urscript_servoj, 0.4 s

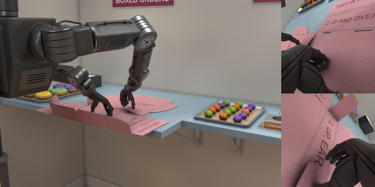R joints 99 18 -139 73 -19 19 102, 603 -64 878, 19 -5 -98, 22 98 0, 50, tips 13 8 104, 18 71 105, 3 71 105, -10 71 102, -23 73 92. L joints 63 23 -92 112 33 -69 61, 425 -45 866, -3 2 -100, -82 57 4, 63, tips 13 -3 105, 18 -82 105, 4 -75 105, -10 -76 102, -23 -78 91. Torso joints 743. Base. Camera -575 -911 1262, 81 54 -22, 55 -83 0
servoj([1.7273, 0.3163, -2.4218, 1.2702, -0.3348, 0.3371, 1.7825]) # right
rq_move(97) # right
set_thumb([0.013, 0.008, 0.104]) # right
set_index([0.018, 0.071, 0.105]) # right
set_middle([0.003, 0.071, 0.105]) # right
set_ring([-0.010, 0.071, 0.102]) # right
set_little([-0.023, 0.073, 0.092]) # right
servoj([1.1038, 0.4092, -1.6047, 1.9578, 0.5683, -1.2048, 1.0622]) # left
rq_move(56) # left
set_thumb([0.013, -0.003, 0.105]) # left
set_index([0.018, -0.082, 0.105]) # left
set_middle([0.004, -0.075, 0.105]) # left
set_ring([-0.010, -0.076, 0.102]) # left
set_little([-0.023, -0.078, 0.091]) # left
set_torso([0.743])
set_base([0.000, 0.000, 0.0000])

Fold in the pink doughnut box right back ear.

servoj([1.7900, 0.3648, -2.4282, 1.3370, -0.3484, 0.3453, 1.7662]) # right
rq_move(136) # right
set_thumb([0.013, 0.014, 0.104]) # right
set_index([0.018, 0.063, 0.105]) # right
set_middle([0.003, 0.064, 0.105]) # right
set_ring([-0.010, 0.064, 0.102]) # right
set_little([-0.023, 0.065, 0.092]) # right
servoj([1.1011, 0.4009, -1.6113, 1.9355, 0.5945, -1.2091, 1.0514]) # left
rq_move(53) # left
set_thumb([0.013, -0.003, 0.104]) # left
set_index([0.017, -0.076, 0.105]) # left
set_middle([0.003, -0.082, 0.107]) # left
set_base([0.000, 0.000, 0.0001])
